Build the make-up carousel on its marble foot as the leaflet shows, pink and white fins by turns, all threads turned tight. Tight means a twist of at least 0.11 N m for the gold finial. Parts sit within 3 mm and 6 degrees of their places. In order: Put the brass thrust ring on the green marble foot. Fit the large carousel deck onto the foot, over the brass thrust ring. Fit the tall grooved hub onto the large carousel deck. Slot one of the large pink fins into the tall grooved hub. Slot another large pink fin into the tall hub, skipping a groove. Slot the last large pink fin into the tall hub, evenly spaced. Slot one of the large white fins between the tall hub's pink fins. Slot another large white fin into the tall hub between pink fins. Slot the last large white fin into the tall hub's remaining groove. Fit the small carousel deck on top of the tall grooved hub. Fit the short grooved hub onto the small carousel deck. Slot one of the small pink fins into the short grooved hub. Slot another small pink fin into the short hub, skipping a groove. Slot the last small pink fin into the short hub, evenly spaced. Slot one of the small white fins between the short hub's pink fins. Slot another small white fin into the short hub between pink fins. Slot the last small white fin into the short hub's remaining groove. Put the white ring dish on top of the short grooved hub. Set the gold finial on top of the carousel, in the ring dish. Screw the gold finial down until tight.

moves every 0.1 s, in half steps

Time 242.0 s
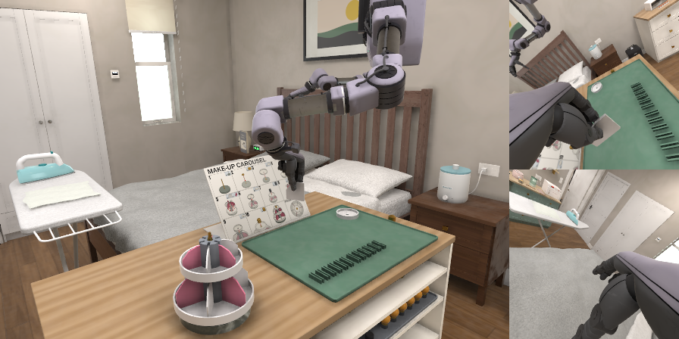C515 R551551725481598503407481533096t515488623i526605624m505606625r484606622l460602603e665511718 L527582497505600506441508420000t515459624i521445625m505446625r488457556l472460551e583512479

L500500500 B516515500
B525523501
L497498497 B532529501
B538535501
B544540501
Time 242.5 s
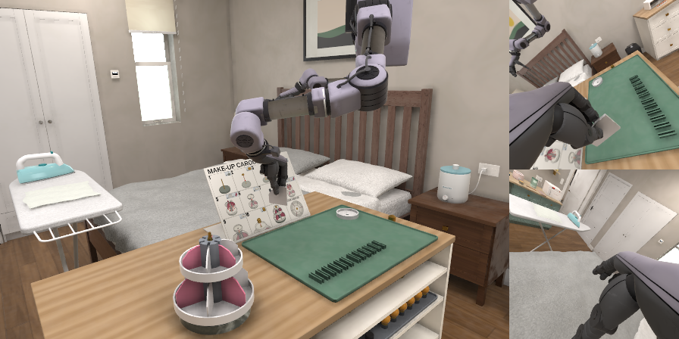C515 R534551717481598503407481532096t515488623i526605624m505606625r484606622l460602603e648511710 L511582488505600506441508420000t515459624i521445625m505446625r488457556l472460551e567512471

B548544502
B550545502
B551547501
B551547501
B549545501
